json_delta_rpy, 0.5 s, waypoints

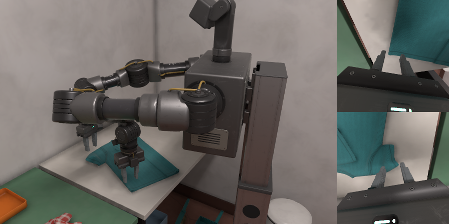R 619 -7 91, 0 0 -100, 16 99 0, 40. L 362 113 61, 0 0 -100, -62 -79 0, 40. Base. Camera -73 954 764, 28 -87 -40, -95 -31 1

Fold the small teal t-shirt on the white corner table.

{"right": {"position": {"x": 15.5, "y": -9.1, "z": -74.9}, "rotation": {"roll": 0.0, "pitch": 0.0, "yaw": -15.0}}, "left": {"position": {"x": -2.5, "y": -3.5, "z": -44.1}, "rotation": {"roll": 0.0, "pitch": 0.0, "yaw": -0.1}}}
